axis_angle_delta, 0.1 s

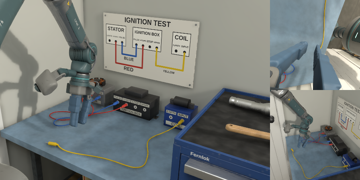R 480 154 879, -29 -7 -95, -95 -4 30, 24. Base. Camera -113 -529 1351, 76 54 -36, 59 -81 3

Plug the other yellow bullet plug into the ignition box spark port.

position: -3.6 3.2 -0.8; rotation: 0.13 0.19 0.97 13.1
base: 0.0 0.0 0.0
